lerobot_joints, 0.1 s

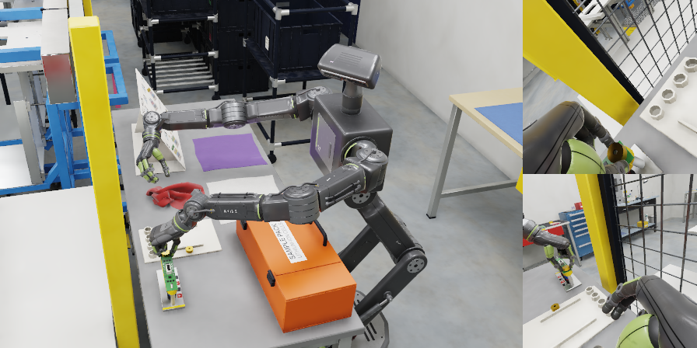R joints 76 17 -42 18 107 -84 -31, 637 -136 142, -39 64 -66, 79 60 12, 40, tips 15 19 125, 24 74 125, 7 74 125, -10 40 66, -22 39 59. L joints 96 35 -110 68 90 -40 19, 666 206 91, 0 -1 -100, -95 31 -1, 9, tips 21 -30 124, 16 -63 125, 7 -45 63, -10 -43 56, -22 -41 51. Torso joints 418. Base. Camera 758 1541 1257, -23 -80 -55, -97 25 3
{"right_j1.pos": 76.1, "right_j2.pos": 16.5, "right_j3.pos": -41.9, "right_j4.pos": 18.3, "right_j5.pos": 106.9, "right_j6.pos": -83.8, "right_j7.pos": -31.1, "right_grip.pos": 41, "right_thumb_x.pos": 14.8, "right_thumb_y.pos": 19.2, "right_thumb_z.pos": 124.7, "right_index_x.pos": 23.7, "right_index_y.pos": 73.9, "right_index_z.pos": 125.3, "right_middle_x.pos": 6.5, "right_middle_y.pos": 74.2, "right_middle_z.pos": 125.2, "right_ring_x.pos": -9.6, "right_ring_y.pos": 40.3, "right_ring_z.pos": 65.7, "right_little_x.pos": -21.5, "right_little_y.pos": 38.5, "right_little_z.pos": 59.3, "left_j1.pos": 96.5, "left_j2.pos": 34.8, "left_j3.pos": -110.2, "left_j4.pos": 67.9, "left_j5.pos": 89.8, "left_j6.pos": -40.5, "left_j7.pos": 19.3, "left_grip.pos": 9, "left_thumb_x.pos": 20.8, "left_thumb_y.pos": -29.9, "left_thumb_z.pos": 124.0, "left_index_x.pos": 15.7, "left_index_y.pos": -62.5, "left_index_z.pos": 124.7, "left_middle_x.pos": 6.6, "left_middle_y.pos": -44.6, "left_middle_z.pos": 63.0, "left_ring_x.pos": -10.1, "left_ring_y.pos": -42.9, "left_ring_z.pos": 56.0, "left_little_x.pos": -21.8, "left_little_y.pos": -41.4, "left_little_z.pos": 51.0, "t1.pos": 418.1, "forward.pos": 0.0, "left.pos": 0.0, "turn_left.pos": 0.0}

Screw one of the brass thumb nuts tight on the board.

{"right_j1.pos": 76.2, "right_j2.pos": 16.5, "right_j3.pos": -41.9, "right_j4.pos": 18.2, "right_j5.pos": 106.9, "right_j6.pos": -83.8, "right_j7.pos": -31.2, "right_grip.pos": 42, "right_thumb_x.pos": 14.9, "right_thumb_y.pos": 19.3, "right_thumb_z.pos": 124.7, "right_index_x.pos": 23.7, "right_index_y.pos": 74.0, "right_index_z.pos": 125.3, "right_middle_x.pos": 6.6, "right_middle_y.pos": 74.4, "right_middle_z.pos": 125.6, "right_ring_x.pos": -9.7, "right_ring_y.pos": 40.3, "right_ring_z.pos": 65.4, "right_little_x.pos": -21.2, "right_little_y.pos": 38.8, "right_little_z.pos": 58.6, "left_j1.pos": 96.4, "left_j2.pos": 34.9, "left_j3.pos": -110.2, "left_j4.pos": 68.1, "left_j5.pos": 89.8, "left_j6.pos": -40.3, "left_j7.pos": 19.0, "left_grip.pos": 12, "left_thumb_x.pos": 20.8, "left_thumb_y.pos": -26.9, "left_thumb_z.pos": 124.0, "left_index_x.pos": 15.7, "left_index_y.pos": -65.5, "left_index_z.pos": 124.7, "left_middle_x.pos": 6.6, "left_middle_y.pos": -44.7, "left_middle_z.pos": 63.1, "left_ring_x.pos": -10.2, "left_ring_y.pos": -43.2, "left_ring_z.pos": 55.9, "left_little_x.pos": -21.2, "left_little_y.pos": -40.5, "left_little_z.pos": 51.6, "t1.pos": 418.1, "forward.pos": 0.2, "left.pos": 0.2, "turn_left.pos": 0.0}
